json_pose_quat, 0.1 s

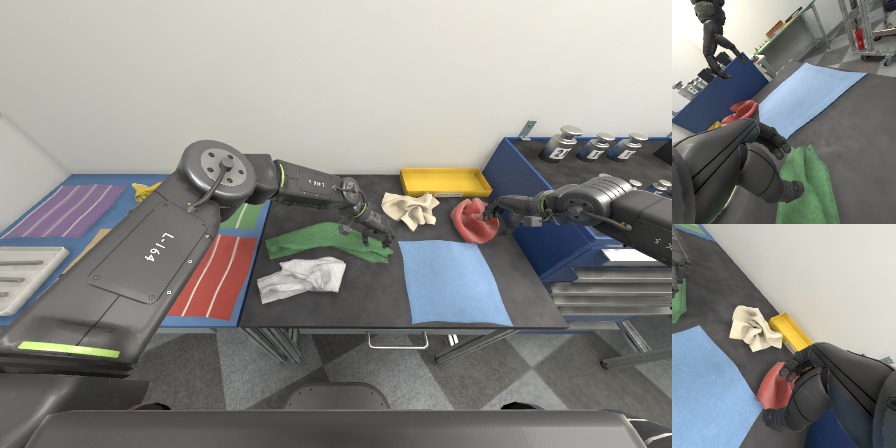R 496 -409 953, 0 0 -100, 98 18 0, 44, tips 13 11 104, 18 67 105, 3 68 105, -11 68 102, -23 70 92. L 508 -119 855, -5 -3 -100, 5 100 -3, 37, tips 13 -15 105, 20 -64 105, 5 -64 105, -8 -34 55, -18 -32 50. Base. Head 0 50. Camera 131 -3 1397, 64 0 -77, 0 -100 0
{"right": {"position": [0.496, -0.409, 0.953], "rotation": [0.000, -0.641, -0.767, -0.001], "gripper": 0.044, "thumb": [0.013, 0.011, 0.104], "index": [0.018, 0.067, 0.105], "middle": [0.003, 0.068, 0.105], "ring": [-0.011, 0.068, 0.102], "little": [-0.023, 0.070, 0.092]}, "left": {"position": [0.508, -0.119, 0.855], "rotation": [0.026, -0.023, -0.999, 0.016], "gripper": 0.037, "thumb": [0.013, -0.015, 0.105], "index": [0.020, -0.064, 0.105], "middle": [0.005, -0.064, 0.105], "ring": [-0.008, -0.034, 0.055], "little": [-0.018, -0.032, 0.050]}, "base": [0.000, 0.000, 0.000], "head": [-0.001, 0.874]}

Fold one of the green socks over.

{"right": {"rotation": [0.001, -0.641, -0.767, -0.001], "gripper": 0.045, "index": [0.018, 0.068, 0.105], "ring": [-0.011, 0.069, 0.102], "little": [-0.023, 0.071, 0.092]}, "left": {"position": [0.513, -0.141, 0.844], "rotation": [0.005, -0.077, -0.997, 0.014], "gripper": 0.036, "ring": [-0.008, -0.034, 0.056]}, "head": [0.001, 0.874]}
